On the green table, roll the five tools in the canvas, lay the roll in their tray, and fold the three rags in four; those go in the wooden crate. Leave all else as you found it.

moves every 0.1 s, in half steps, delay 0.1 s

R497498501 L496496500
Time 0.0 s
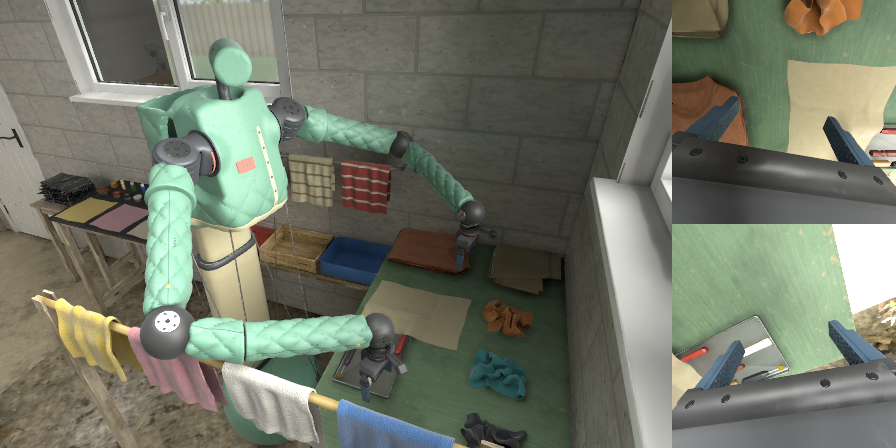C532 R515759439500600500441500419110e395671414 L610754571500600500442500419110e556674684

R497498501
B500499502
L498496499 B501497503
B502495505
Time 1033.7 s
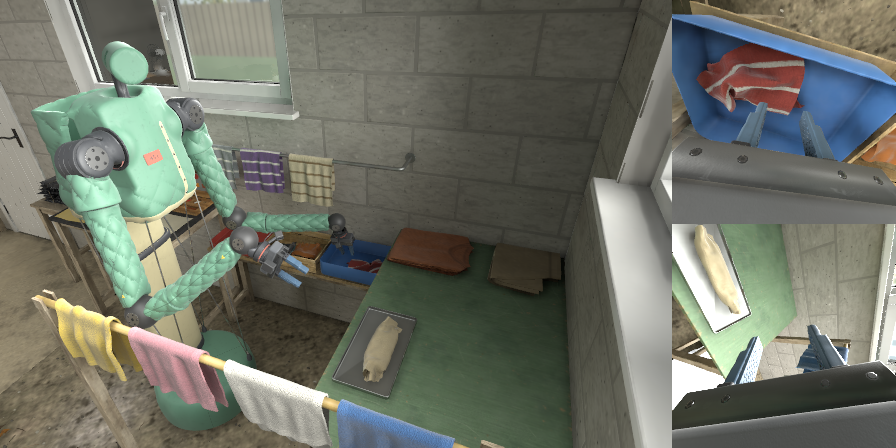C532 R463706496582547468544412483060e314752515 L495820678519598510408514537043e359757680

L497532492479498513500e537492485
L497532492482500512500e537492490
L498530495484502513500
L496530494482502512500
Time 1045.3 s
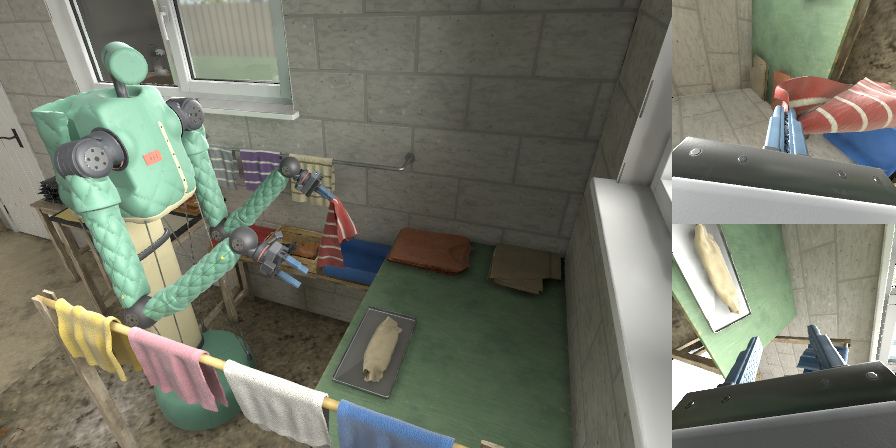C532 R463706495582547468543412482060e314752515 L483707624578558477449581530003e348759656

L491440466490502489500e515492465
L490438467490502489500e518492464
L490440467490502489500e515492465
L490440467490500489500e518492464
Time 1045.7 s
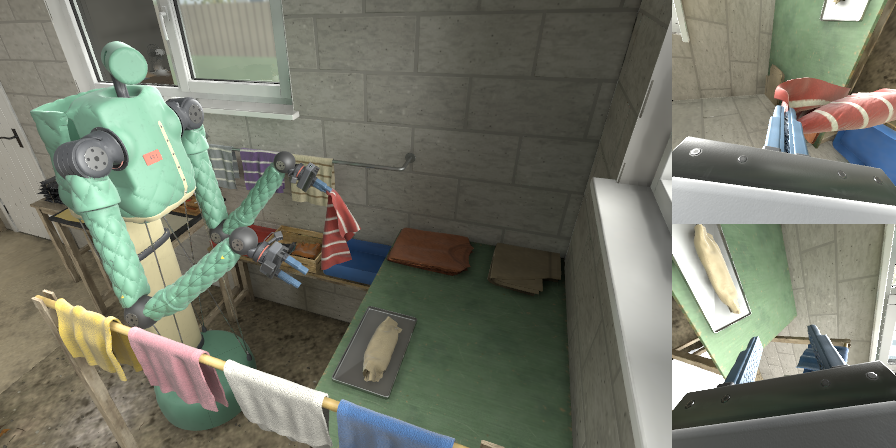C532 R463706495582547468543412482060e314751515 L482694616582550472456586524003e350758649

L491440470490500489500e518492464
L490440472490500489500e523494482
L491438470490502489500e537496516
L492442473490502489500e537496516
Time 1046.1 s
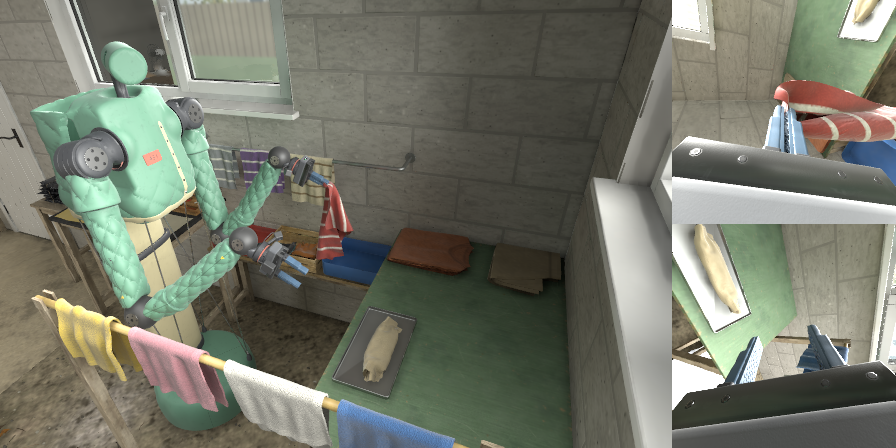C532 R463706495582547468543412482060e314752515 L480682609585541469463591518003e353756643

L491446475490502489500
L494464484492500492500
L496484494
hold
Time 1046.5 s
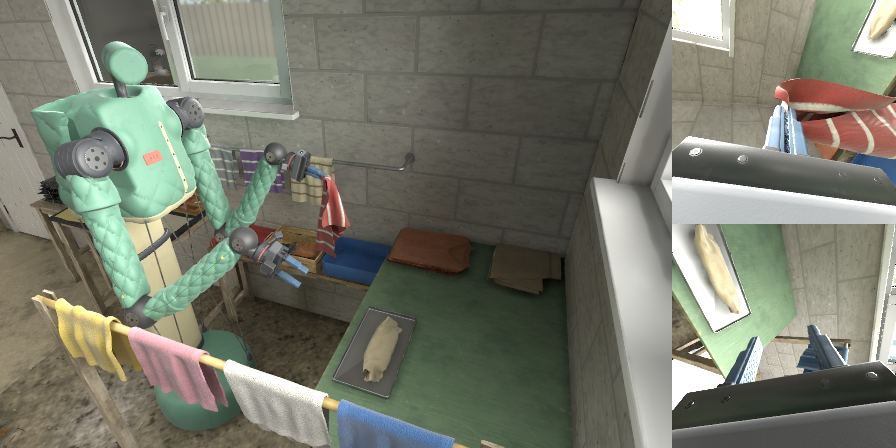C532 R463706495582547468543412482060e314752515 L479674605588534466468594513003e358755643

hold
hold
hold
L499498506
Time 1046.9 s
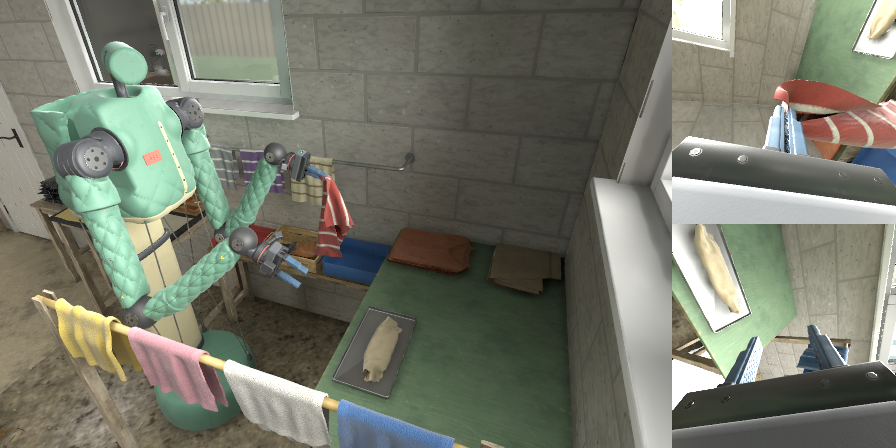C532 R463706495582547468543412482060e314752515 L479674605587534466468594513003e358755643

L499498508
hold
hold
hold
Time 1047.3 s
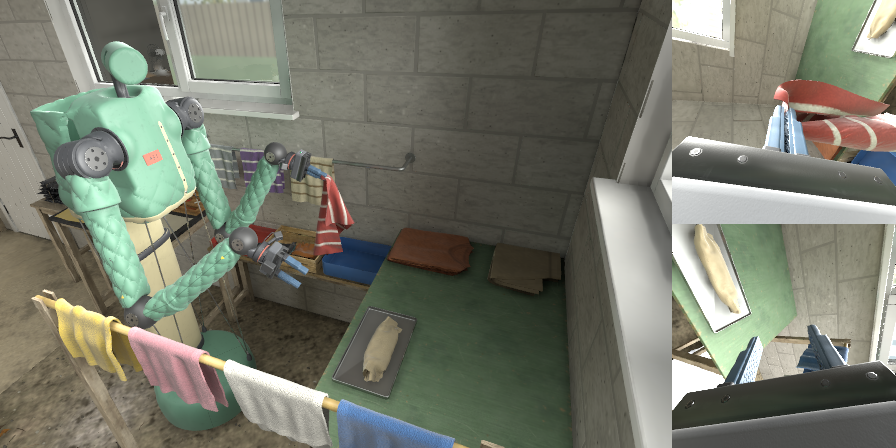C532 R463706495582547468543412482060e314752515 L479674605587534466468594513003e358755644

hold
hold
hold
hold
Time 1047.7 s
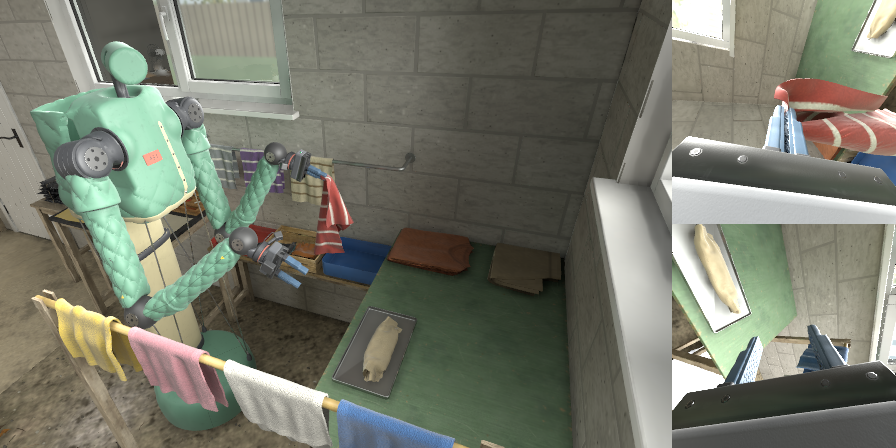C532 R463706495582547468543412482060e314752515 L479674605587534466468594513003e358755643

hold
hold
hold
hold
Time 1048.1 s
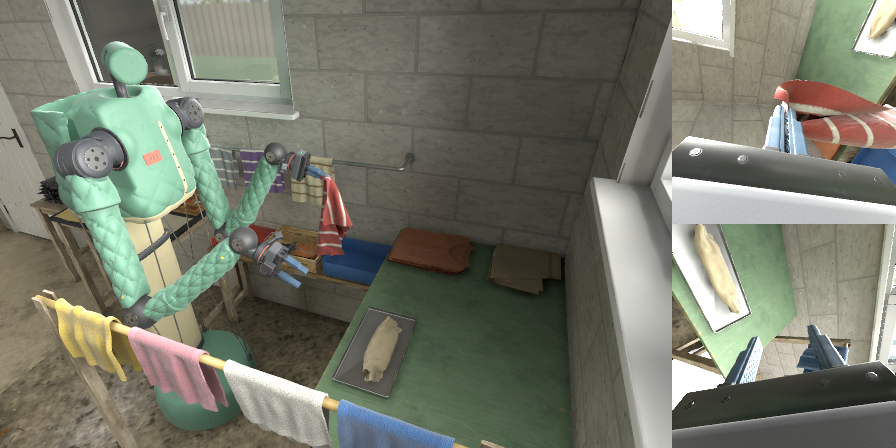C532 R463706495582547468543412482060e314752515 L479674605587534466468594513003e358755643

hold
hold
hold
hold
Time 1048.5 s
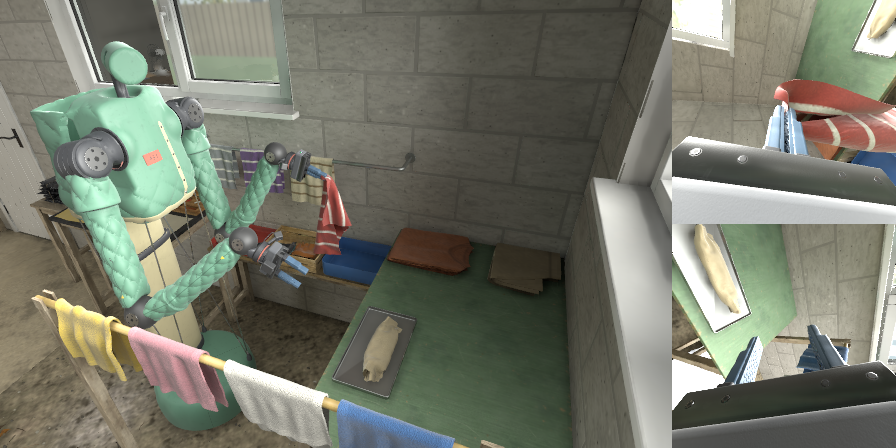C532 R463706495582547468543412482060e314752515 L479674605587534466468594513003e358755643

hold
hold
hold
hold
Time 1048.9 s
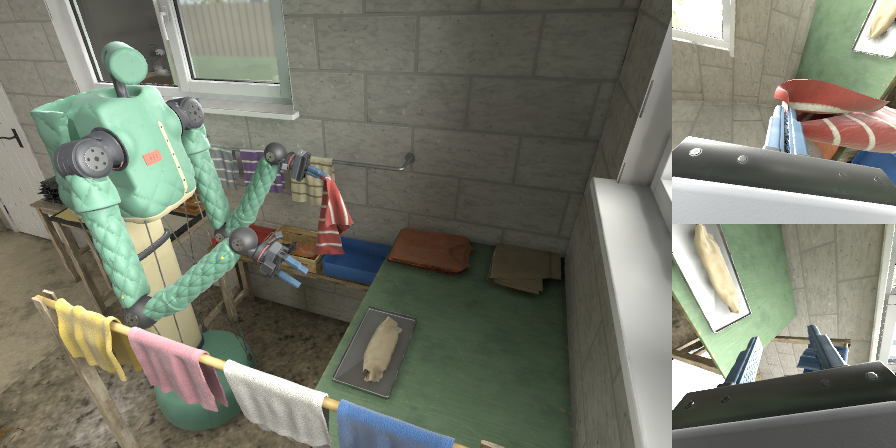C532 R463706495582547468543412482060e314752515 L479674605587534466468594513003e358755643

hold
hold
hold
hold
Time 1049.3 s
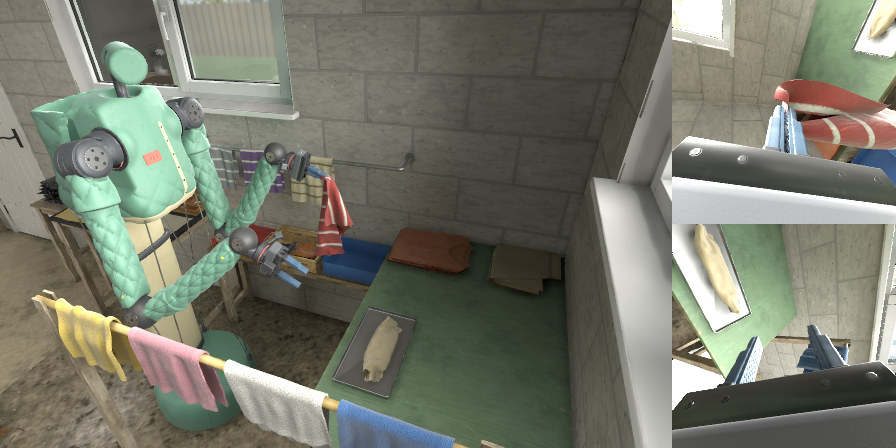C532 R463706495582547468543412482060e314752515 L479674605587534466468594513003e358755643

hold
hold
hold
hold
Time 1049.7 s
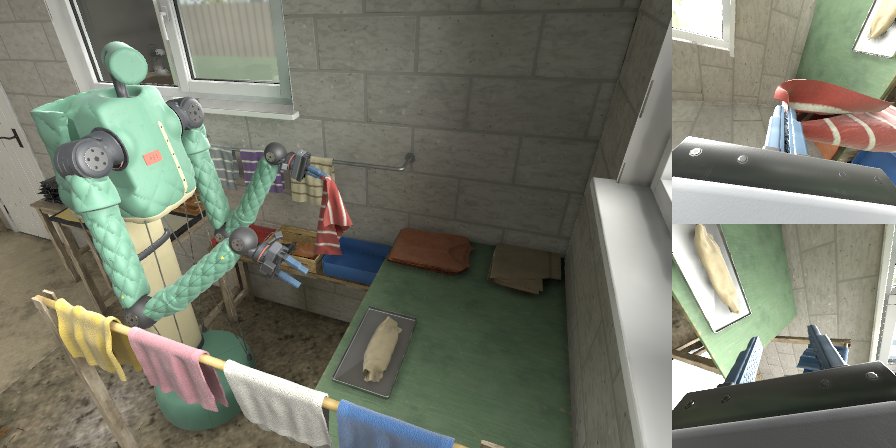C532 R463706495582547468543412482060e314752515 L479674605587534466468594513003e358755643

hold
hold
hold
hold
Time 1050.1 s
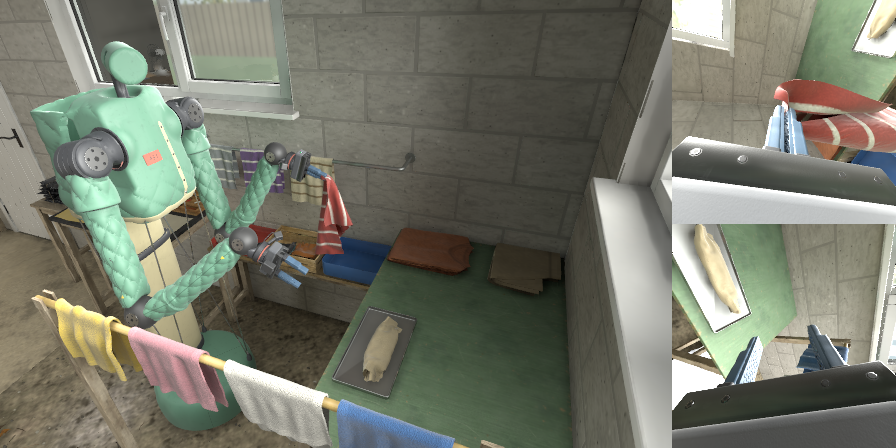C532 R463706495582547468543412482060e314752515 L479674605587534466468594513003e358755643

hold
hold
hold
hold
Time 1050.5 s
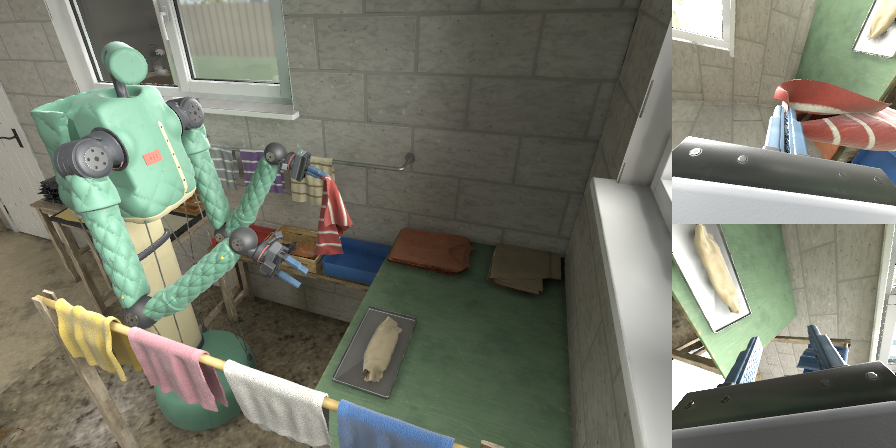C532 R463706495582547468543412482060e314752515 L479674605587534466468594513003e358755643

hold
hold
hold
hold
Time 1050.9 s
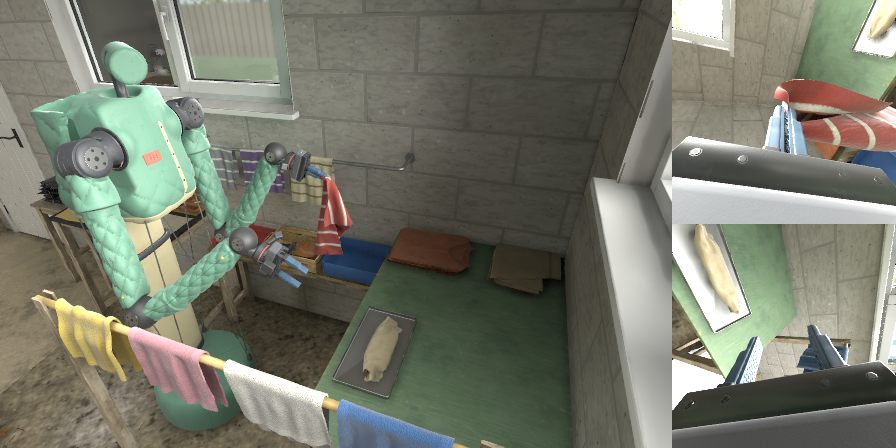C532 R463706495582547468543412482060e314752515 L479674605587534466468594513003e358755643

hold
hold
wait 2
B502498508
B507495524
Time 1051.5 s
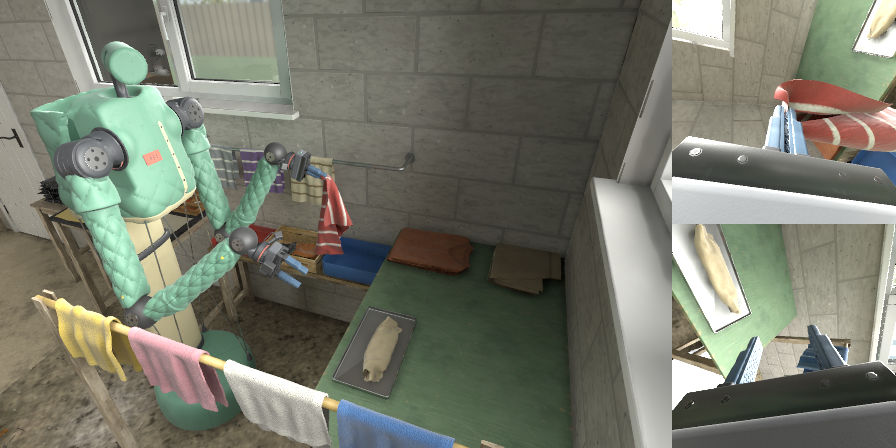C532 R463706495582547468543412482060e314752515 L479674605588534466468594513003e358755644

B512491542
B516488556
B518486564
B519485569
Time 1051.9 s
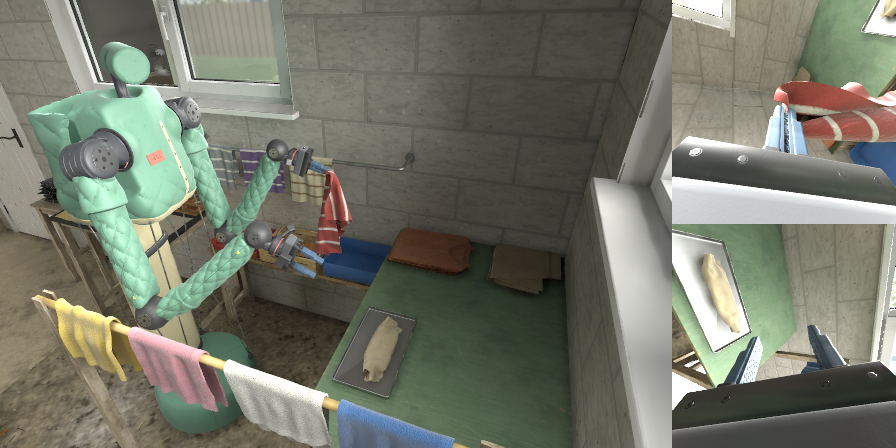C532 R477706509585547477545412487060e327752513 L482674620591534475467594509003e358755646

B518486565
R491492505498500499500 B517487560
B512491544
B508494529
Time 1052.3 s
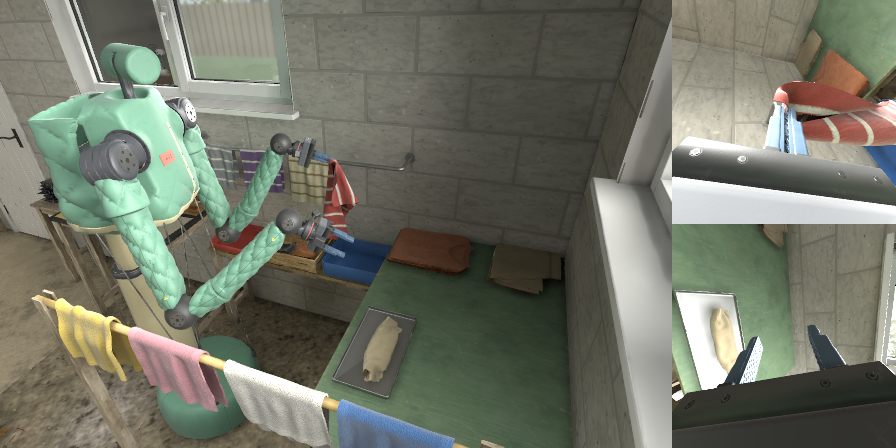C532 R502706540588547494547412497060e355752514 L484674650594534494466594503003e356756650

hold
hold
hold
hold
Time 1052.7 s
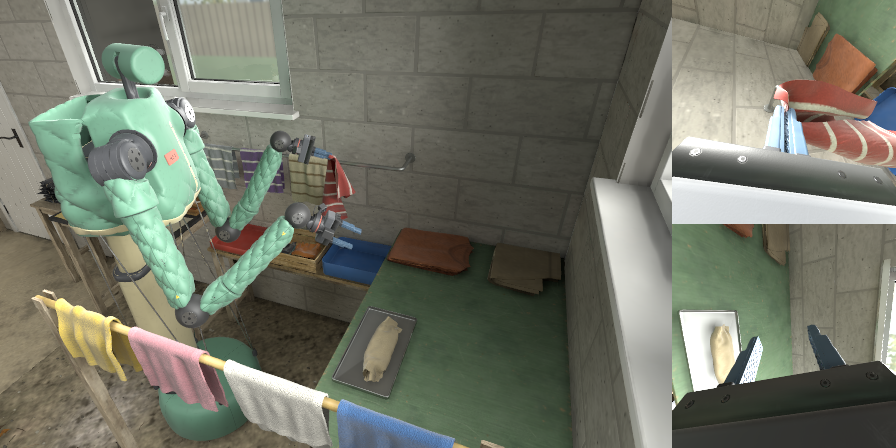C532 R505706546588547497547412499060e358752514 L483674655594534497466594501003e356756650

hold
hold
hold
hold
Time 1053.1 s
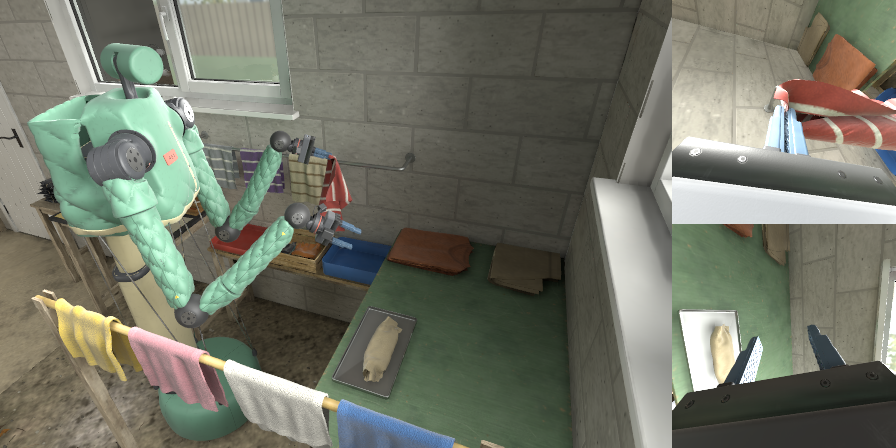C532 R505706546588547497547412498060e358752514 L484674655594534497466594501003e357755650

R497496503
hold
hold
hold
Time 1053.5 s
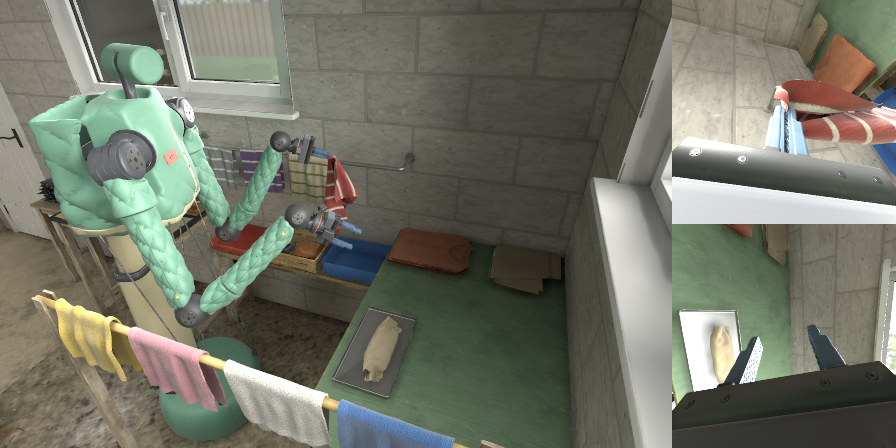C532 R505706546588547497547412498060e358752514 L483674655594534497466594501003e357755650

hold
hold
hold
hold
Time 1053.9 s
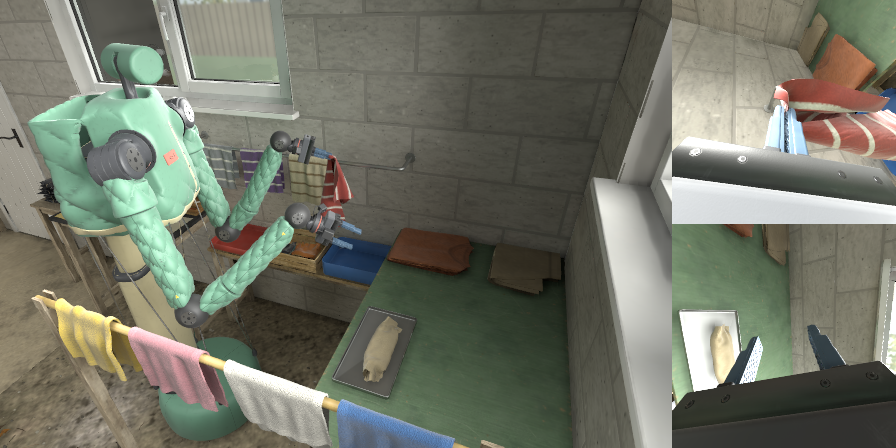C532 R505706546588547497547412498060e358752514 L483674655594534497466594501003e357755650

hold
hold
hold
hold
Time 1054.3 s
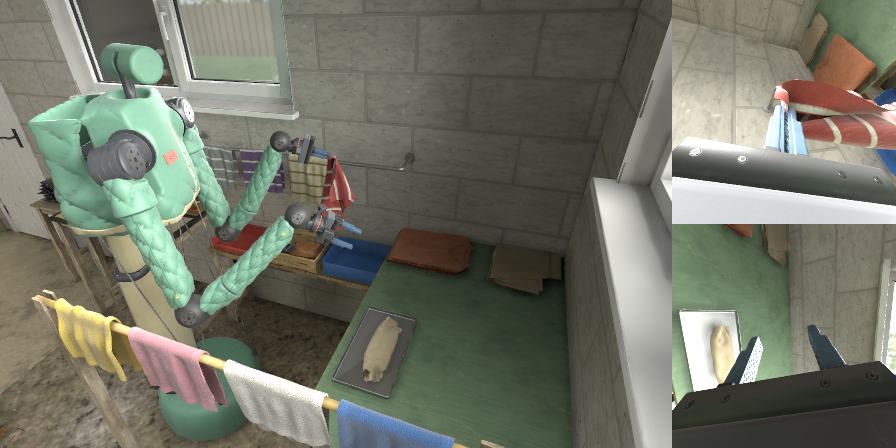C532 R505706546588547497547412498060e358752514 L483674655594534497466594501003e357755650

hold
hold
hold
hold
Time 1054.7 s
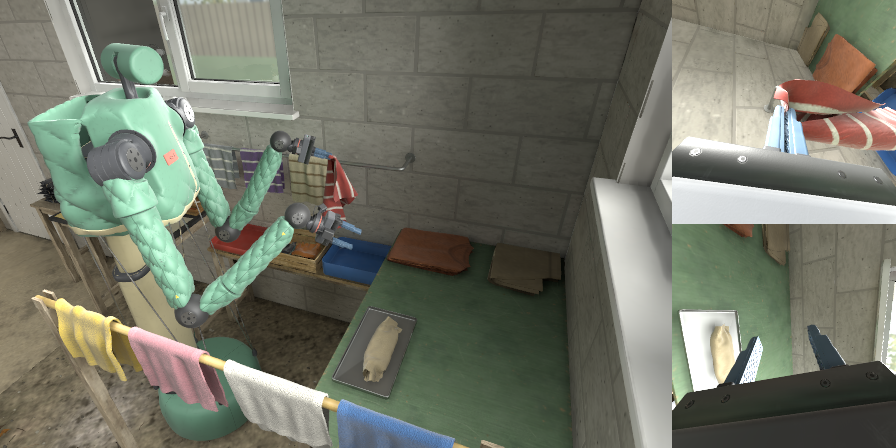C532 R505706546588547497547412498060e358752514 L483674655594534497466594501003e357755650

hold
hold
hold
hold
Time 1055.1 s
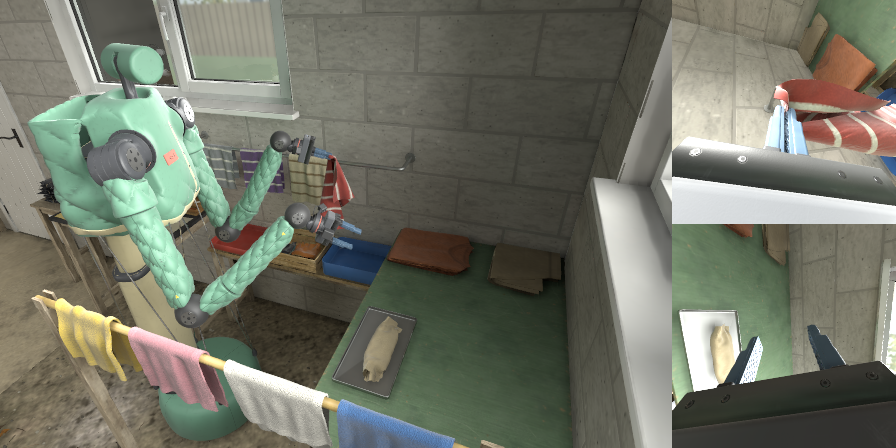C532 R505706546588547497547412498060e358752514 L483674655594534497466594501003e357755650

hold
hold
hold
hold
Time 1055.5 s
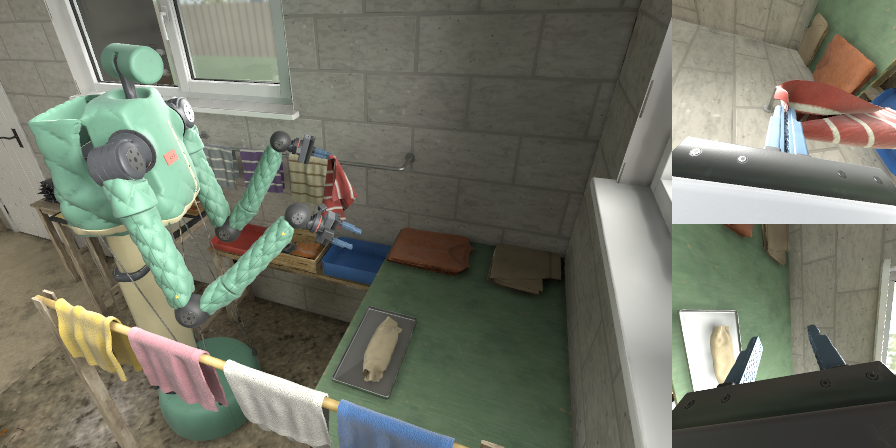C532 R505706546588547497547412498060e358752514 L483674655594534497466594501003e357755650

R493498527501486498500
R490502553502472494500
R488504564503466493500
R489504567503464493500e497490462
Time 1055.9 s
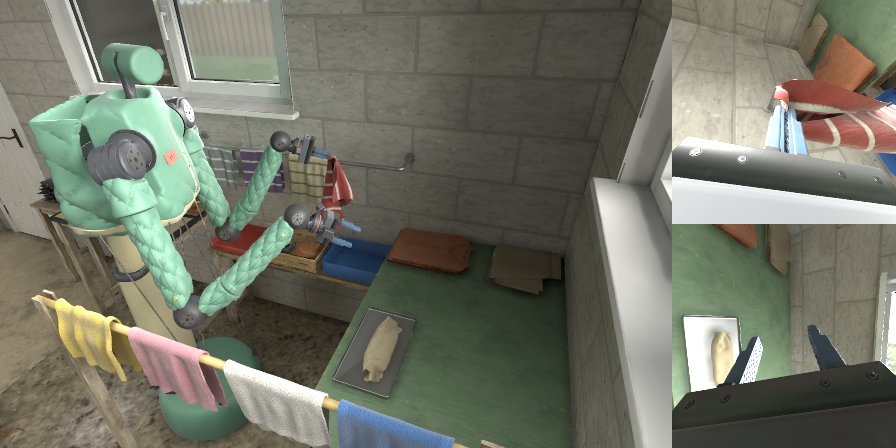C532 R504707551589545505545411502060e357751511 L483674655594534497466594501003e357755650

R488502564503464493500e504486460
R489504567503464493500e508484456
R487504566502464494500e513480454
R486504568502464494500e518476453
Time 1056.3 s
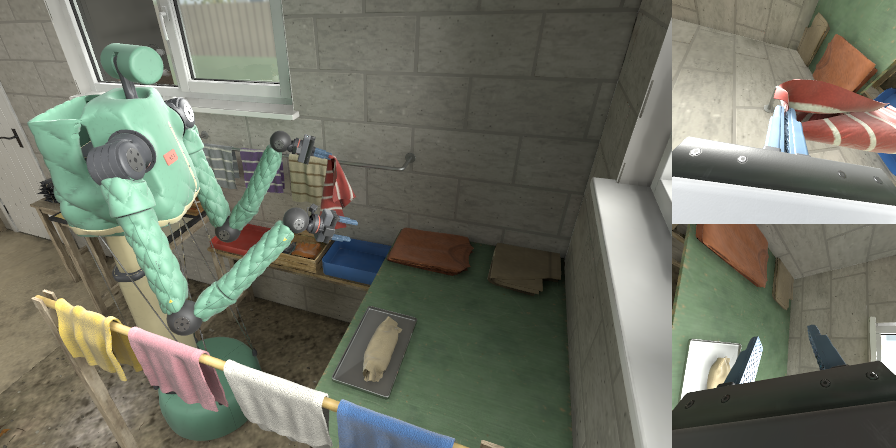C532 R502708566586540531538408512060e356748500 L483674655594534497466594501003e357756650

R485504565503464493500e521474450
R485504565503464493500e526472450
R485502565503462493500e534468451
R486502564502462494500e538464453
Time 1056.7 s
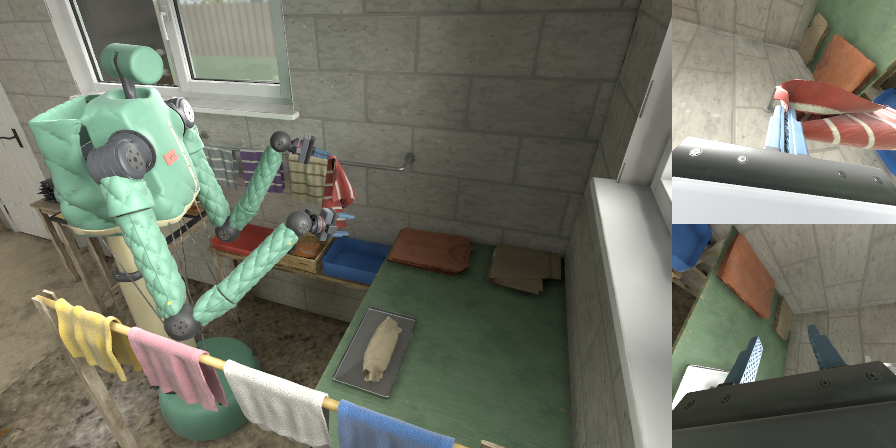C532 R500710579577536553530407519060e360743491 L483674655594534497466594501003e357755650

R484504563502464494500e541462455
R483502560502466494500e543464462
R490502539502478496500e533476475
R495498517
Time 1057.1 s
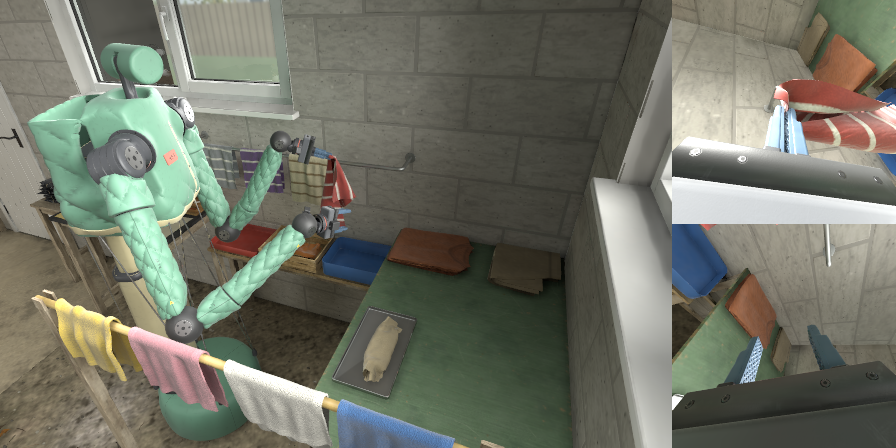C532 R497711591564532570521405524060e366737483 L483674655594534497466594501003e356756650

R496496505
hold
hold
hold
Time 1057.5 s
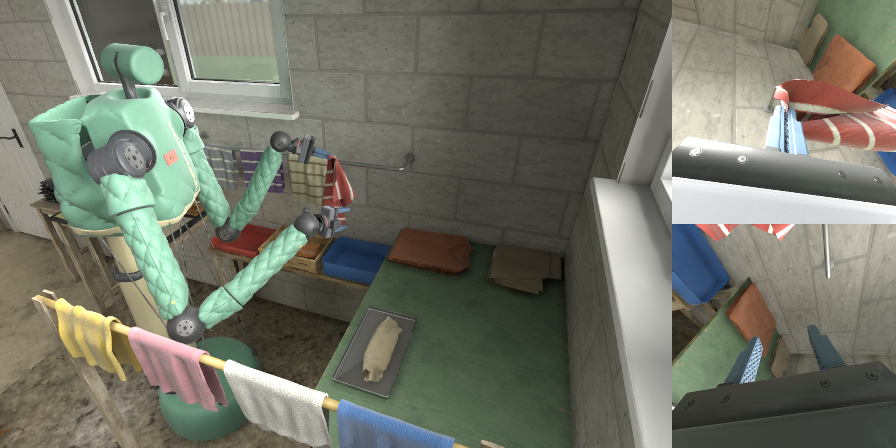C532 R497711591563531571521405524060e366737483 L483674655594534497466594501003e357756650

R498496504
R498496506
R497496507
hold
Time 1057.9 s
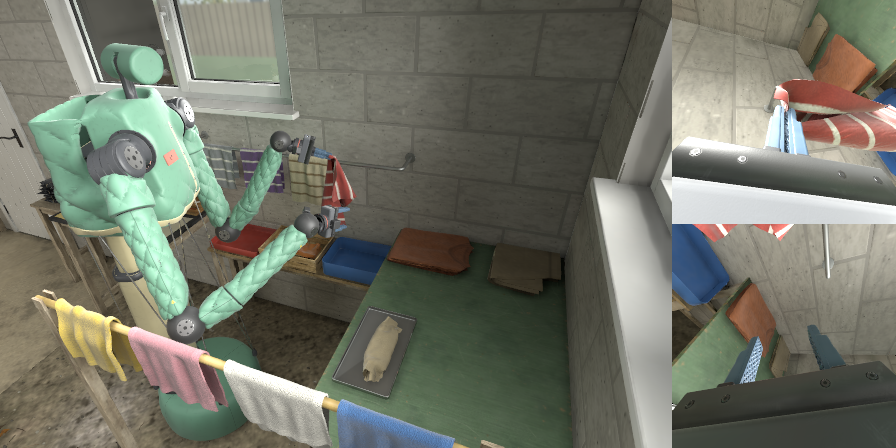C532 R497711592563531571521405524060e367737483 L483674655594534497466594501003e357756650

hold
hold
hold
hold
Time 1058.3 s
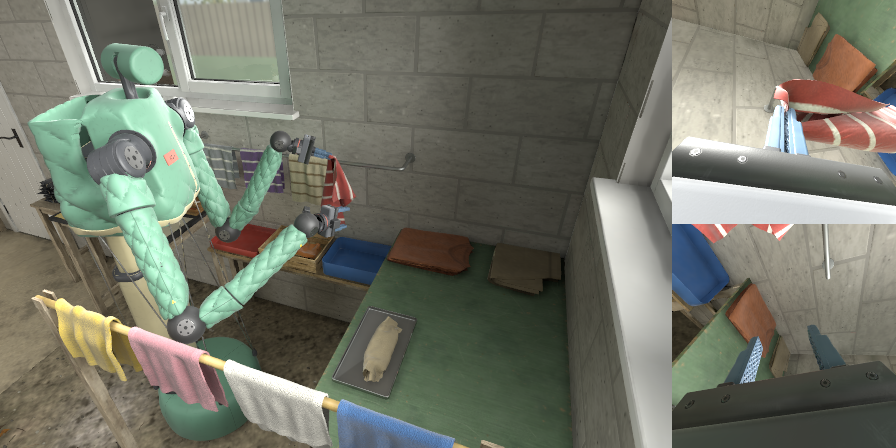C532 R497711592563531571521405524060e367737483 L483674655594534497466594501003e357756650

hold
hold
hold
hold
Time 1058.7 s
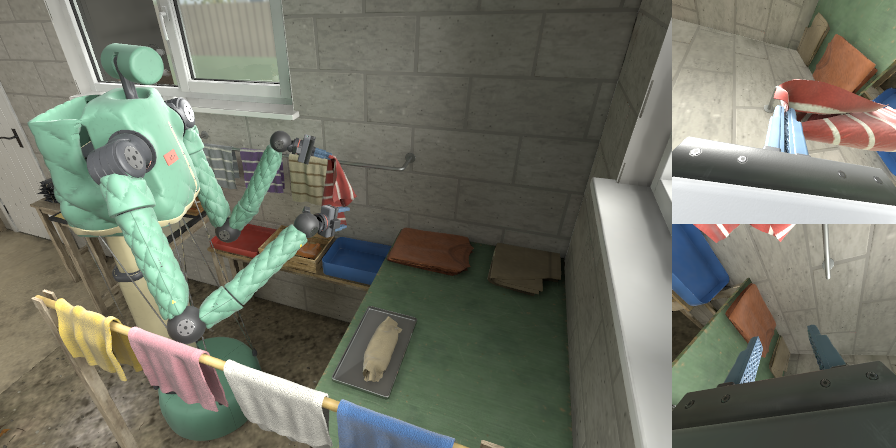C532 R497711592563531571521405524060e367737483 L483674655594534497466594501003e357756650

hold
hold
hold
hold
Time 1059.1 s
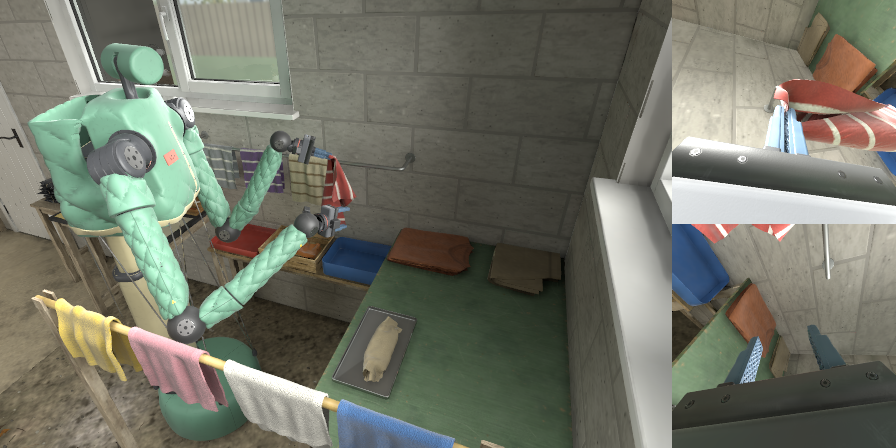C532 R497711592563531571521405524060e367737483 L483674655594534497466594501003e357756650

hold
hold
hold
hold
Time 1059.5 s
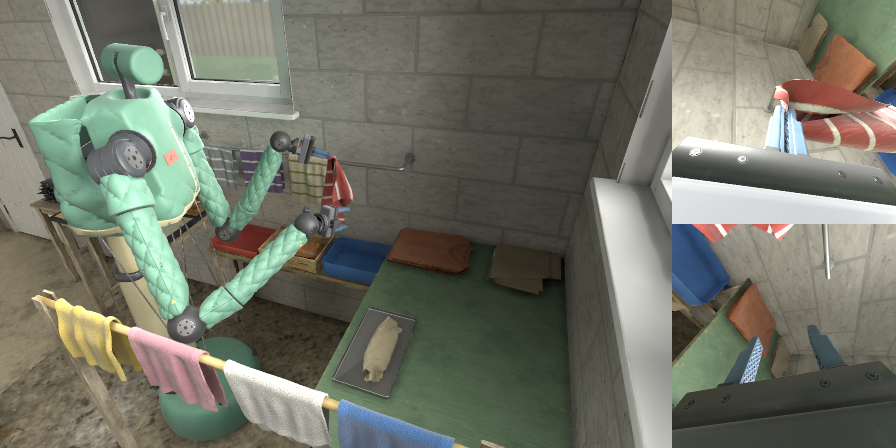C532 R497711592563531571521405524060e367737483 L483674655594534497466594501003e357756650

hold
hold
hold
R494492513512500507490 L504488502500498500500
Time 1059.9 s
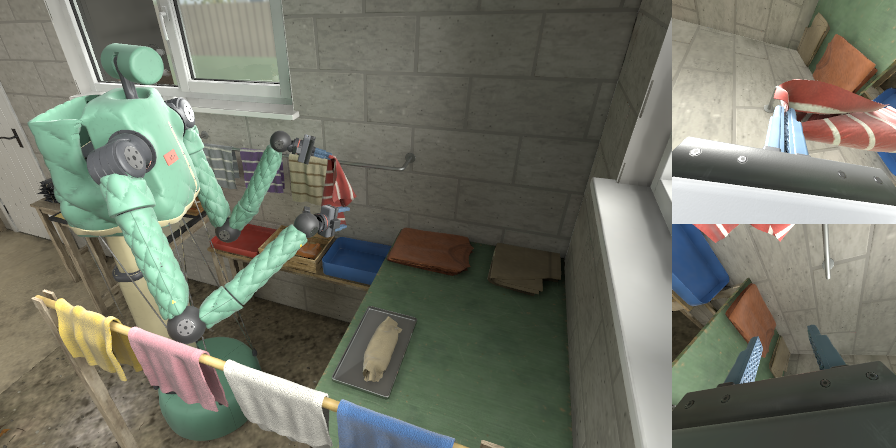C532 R497711592563531571521405524060e367737483 L483674655594534497466594501003e357756650

R492486525522502516500 L508480501500494500500
R490484533525504522500 L511474500498492499500
R492484534525504522500 L511474500499492497500
R490482533528502521500 L511474500501494498500e532488496
